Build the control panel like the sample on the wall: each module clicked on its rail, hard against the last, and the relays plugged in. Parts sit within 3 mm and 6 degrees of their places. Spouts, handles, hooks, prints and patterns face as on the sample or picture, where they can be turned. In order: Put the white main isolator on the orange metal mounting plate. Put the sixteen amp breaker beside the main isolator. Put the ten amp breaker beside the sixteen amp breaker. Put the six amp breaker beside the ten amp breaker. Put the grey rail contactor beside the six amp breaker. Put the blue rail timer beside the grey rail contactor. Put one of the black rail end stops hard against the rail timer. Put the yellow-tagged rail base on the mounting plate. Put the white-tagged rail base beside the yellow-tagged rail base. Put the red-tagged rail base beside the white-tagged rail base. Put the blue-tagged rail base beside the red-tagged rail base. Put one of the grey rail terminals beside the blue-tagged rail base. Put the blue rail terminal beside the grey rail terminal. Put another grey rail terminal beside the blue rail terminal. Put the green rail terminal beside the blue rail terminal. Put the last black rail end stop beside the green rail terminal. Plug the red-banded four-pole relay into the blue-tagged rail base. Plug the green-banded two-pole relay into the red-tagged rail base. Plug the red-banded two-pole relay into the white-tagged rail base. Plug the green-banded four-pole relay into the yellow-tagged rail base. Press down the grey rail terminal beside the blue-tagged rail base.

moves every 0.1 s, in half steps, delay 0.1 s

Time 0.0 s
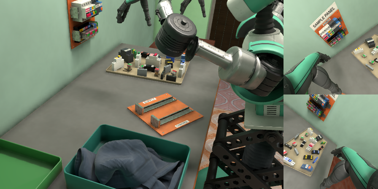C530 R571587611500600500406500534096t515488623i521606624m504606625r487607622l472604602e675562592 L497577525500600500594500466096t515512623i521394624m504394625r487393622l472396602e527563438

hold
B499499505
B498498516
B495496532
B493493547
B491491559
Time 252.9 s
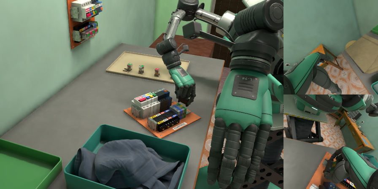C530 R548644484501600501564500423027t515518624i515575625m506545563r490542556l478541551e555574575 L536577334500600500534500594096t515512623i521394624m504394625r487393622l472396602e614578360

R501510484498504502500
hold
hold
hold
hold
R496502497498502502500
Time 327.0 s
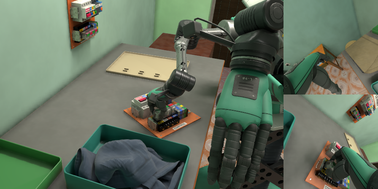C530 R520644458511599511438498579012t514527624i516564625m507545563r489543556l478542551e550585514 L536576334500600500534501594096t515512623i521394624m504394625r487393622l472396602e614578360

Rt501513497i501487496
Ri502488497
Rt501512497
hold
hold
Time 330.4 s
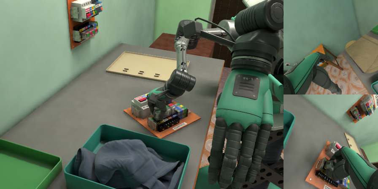C530 R520644458511599510438498579013t514527625i516564626m507545563r489543556l478542551e550586515 L536577334500600500534500594096t515512623i521394624m504394625r487393622l472396602e614578360

R500496500
hold
hold
hold
hold
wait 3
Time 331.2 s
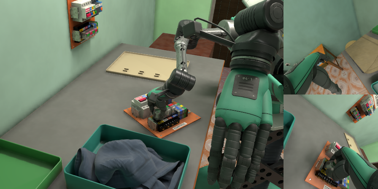C530 R520644458511599511438498578013t513527624i516564626m507545563r489543556l478542551e550585515 L536576334500600500534500594096t515512623i521394624m504394625r487393622l472396602e614578360

R502496500
hold
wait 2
R502496500
R500492500
R500490500t502511497
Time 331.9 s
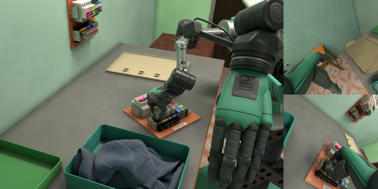C530 R520643458511599511438498578013t512527624i516564626m507545563r489543556l478542551e550585515 L536577334500600500534500594096t515512623i521394624m504394625r487393622l472396602e614578360

R500492500
hold
hold
hold
R500500500
hold
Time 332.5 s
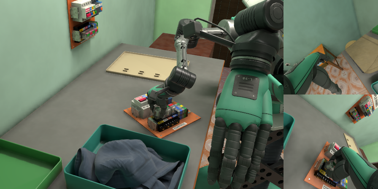C530 R520642458511599511438498578013t513527624i516564626m507545563r489543556l478542551e550585515 L536576334500600500534500594096t515512623i521394624m504394625r487393622l472396602e614578360

hold
R498502498509504491500e512492474
R496504497515506482500e522484453
R496502497515506482500e524486453
R498502498510506487500e520492463
R500502500
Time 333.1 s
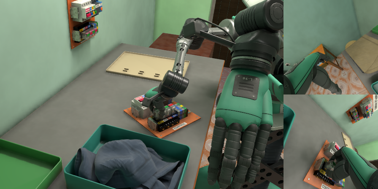C530 R520642458523595519441498581013t513527624i516564626m507545563r489543556l478542551e555582505 L536577334500600500534500594096t515512623i521394624m504394625r487393622l472396602e614578360

R500502500502500498500
hold
R500502500
hold
Rt503511498i501489497
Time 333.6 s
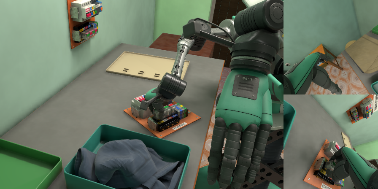C530 R520643458524595520441497581013t513527624i516564626m507545563r489543556l478542551e555583504 L536577334500600500534500594096t515512623i521394624m504394625r487393622l472396602e614578360

hold
R500498500
hold
hold
R502500500
R502502502
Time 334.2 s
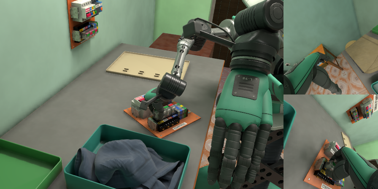C530 R520643458524595520441497581013t514527624i515564626m507545562r489543556l478542551e555583504 L536577334500600500534500594096t515512623i521394624m504394625r487393622l472396602e614578360

R502502502
R500502500
R502502500
hold
R499502504
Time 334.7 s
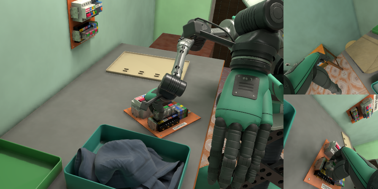C530 R520643458524595520442497581013t514527624i515564626m507545562r489543556l478542551e555583505 L536576334500600500534500594096t515512623i521394624m504394625r487393622l472396602e614578360

hold
Rt500512497
R502502498
R505502497
R505502497
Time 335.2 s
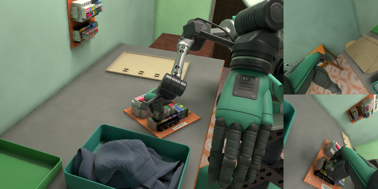C530 R520644458524595520442497581013t513527624i515564626m507545563r489543556l478542551e555583505 L536577334500600500534500594096t515512623i521394624m504394625r487393622l472396602e614578360

R500502498
R498500500
R498500502
R495500503
R498500502
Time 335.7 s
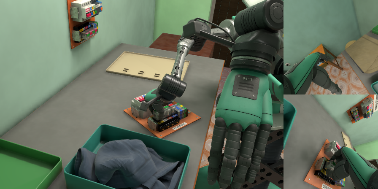C530 R520644458524595520441497581013t513527624i515564626m507545563r489543556l478542551e555583505 L536576334500600500534500594096t515512623i521394624m504394625r487393622l472396602e614578360

R502500500
R502502500
R502504500
hold
hold
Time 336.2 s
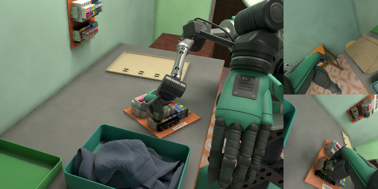C530 R520644458524595520442497581013t513527624i515564626m507545563r489543556l478542551e555583505 L536576334500600500534500594096t515512623i521394624m504394625r487393622l472396602e614578360

Rt503511497
hold
hold
R500502500t503519495i503481493m500500501r500500501l500499500
R500504500t504529490i505472488
R500506500t505532488i506469486
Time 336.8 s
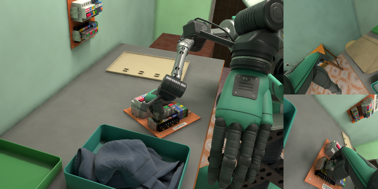C530 R520645458524595520441497581012t513527624i515564626m507545563r490543556l478542551e555584505 L536576334500600500534501594096t515512623i521394624m504394625r487393622l472396602e614578360

R500510500l501500500
R500516500r500500499e497516504
R500522500e497522504
R500526500e498520502
R500530500e500516502
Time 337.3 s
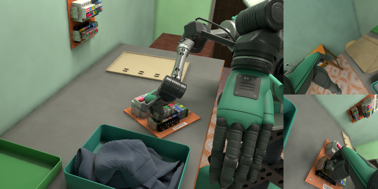C530 R520645458523595520442497581011t511528624i515563625m507545563r490543556l478541551e555586504 L537576334500600500534501594096t515512623i521394624m504394625r487393622l472396602e614578360

Re498520502
R502528500
hold
hold
R502522502t507527491i505471488m500500499r500501499
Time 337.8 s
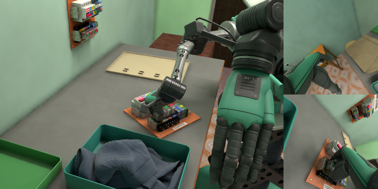C530 R520646458523595521442497581011t511529623i515564625m507545563r490543556l478541551e555587504 L537576334500600500534501594096t515512623i521394624m504394625r487393622l472396602e614578360

R502516502t506520494i504478492
R502512502t506516496i503482494e499494504
R500508500t504513497i501485495e502490502
R500504500t504510498i501488497
R500500500t504509498i502490497
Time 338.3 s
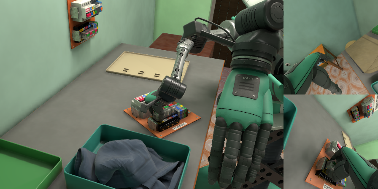C530 R520646458524595520442497581012t512528624i515564625m507545562r490543556l478541551e555585504 L536577334500600500534500594096t515512623i521394624m504394625r487393622l472396602e614578360

R502498502t504508499i502491498
R502498502t503507499i501491498m500500501r500499501
R500496500t502507499i500492498m500500502l500500501
R500496500i500493498m500499503r500499502
R500496500t502506499l501499502
Rm499499502r500499502
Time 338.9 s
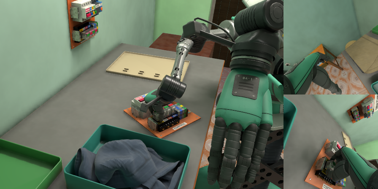C530 R520645458524595520441497581013t513526624i515564626m507544565r490542558l478541553e555585505 L536576334500600500534500594096t515512623i521394624m504394625r487393622l472396602e614578360

Rt501506499m499500502
Rl500500501
Ri501494499r500500501l500500501
hold
Rt501505499i501495499m500500501
R502496500t500501500i500498500m500500501
R502494500t500499500i499500500m500500499r500500499
R500484500t500498500i500501500m500500499l500500499e503484496
R500474500t500498500i500501499e505474497
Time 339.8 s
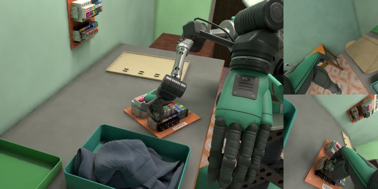C530 R520644458524595520441497581014t513525625i515566626m506544567r490542559l478540554e555583505 L536576334500600500534500594096t515512623i521394624m504394625r487393622l472396602e614578360

R502454500t500497500i500502499e506460499
R502436502t501495500i500507500m500500502r500500501l500500501e510446502
R505420505t502490500i500511500m500501503r500500502e516430501
R511414510t502486500i500515500m500501504e519426505 Le502500500
R522422518i500512500m500500505r500500502l501500502e515430519
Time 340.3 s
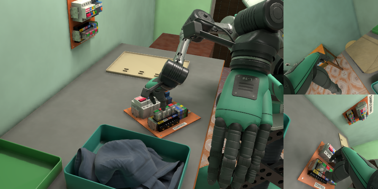C530 R521628458523595520441497581027t514518625i515574626m506544568r490542560l478540554e558567505 L536577334500600500534500594096t515512623i521394624m504394625r487393622l472396602e614578360

R529436523t501494500m500499505r500500502e512438526
R525454520e511452520
R518470515r500500502l500500502
R511488508m500500501r500500502
hold
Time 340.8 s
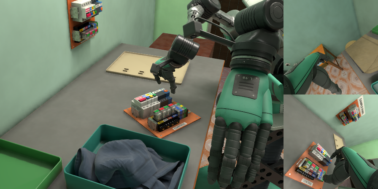C530 R527614463523595520441498581039t515509625i515584626m506543574r490542563l478540557e561556511 L536576334500600500534501594096t515512623i521394624m504394625r487393622l472396602e614578360

Rr500500502l500500502
hold
Rr500499501
Rr500499501l501499501
hold
Rr500499501
R502500500t500502500i500499500
R509500507497500506500t500507500i500493500
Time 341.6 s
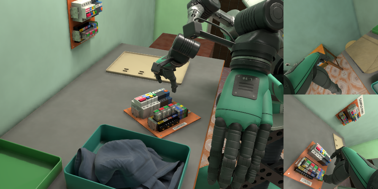C530 R527615463524595520441498581039t515510625i515584626m506543574r490540566l479539560e560556511 L536577334500600500534500594096t515512623i521394624m504394625r487393622l472396602e614578360

R520502517490498513500t500511500i500490500e489482543
R536512528483496520500t500511500i500489500e479486572
R545530535478494523500t500510500i500488500e479488582
R545556535478494521500t500510500i500486500e494480564
R538576530481496517500t500510500i500493500e502482539
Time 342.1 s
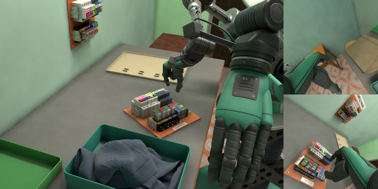C530 R535622469506600505439499579017t515524625i515568626m506543574r490540566l479539560e557552527 L536576334500600500534500594096t515512623i521394624m504394625r487393622l472396602e614578360

R525580518488498510500t500509499i500493499
R513570508495498505500t500507498i501490497m500500499r500500499l500500499
R504552503t500501500i500497500m500501500r500500499l500501500e482532497
R502534502500500500500t500501500i500498500m500501500l500501500
R502516502t500509497i501493497m500500498r500500498l500500499
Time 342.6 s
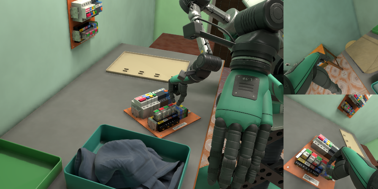C530 R538638472500600500438500578005t515532624i516559625m506544574r490540565l479540559e554556528 L536577334500600500534500594096t515512623i521394624m504394625r487393622l472396602e614578360

Rt500499500i500501500m500499500r500500501l500499500
R500500500t500499501r500500501
R500500500
Rt500499501
hold
hold
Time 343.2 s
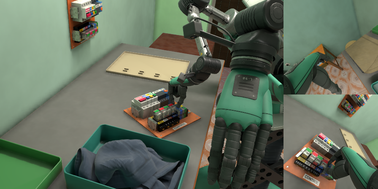C530 R538639472500600500438500578003t515533625i516560625m506543574r490540566l478539559e554557528 L536577334500600500534500594096t515512623i521394624m504394625r487393622l472396602e614578360

R502506502498500500500
R502512502
R500516502
R500516500
R500516500
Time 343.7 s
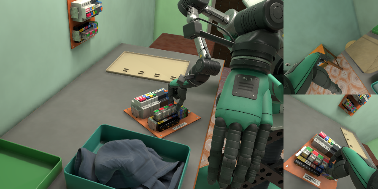C530 R538642472501600499438501578003t515533625i516560625m506543574r490540566l478539559e553558528 L536576334500600500534500594096t515512623i521394624m504394625r487393622l472396602e614578360

R500518500
R500524500
R500528500
R500530500i500501501
R500532500
hold
